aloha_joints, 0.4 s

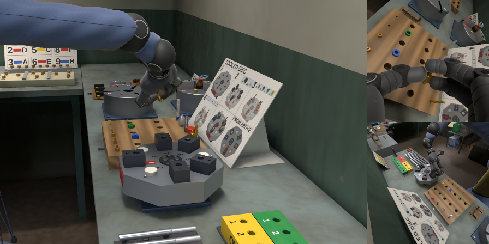R joints 45 119 -50 114 -30 52 121, 521 -613 1015, 44 66 -61, 86 -12 49, 0, tips 0 -13 158, 15 5 158, -15 13 160. Torso joints 496. Camera -167 -1609 1356, 59 74 -33, 79 -61 3
[0.789, 2.081, -0.879, 1.994, -0.515, 0.903, 2.108, 0.00, 0.000, -0.013, 0.158, 0.015, 0.005, 0.158, -0.015, 0.013, 0.160, 0.496]

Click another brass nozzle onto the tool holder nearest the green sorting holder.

[0.980, 2.126, -1.172, 2.195, -0.148, 0.739, 2.414, 0.00, 0.000, -0.009, 0.156, 0.015, 0.005, 0.158, -0.015, 0.006, 0.157, 0.496]
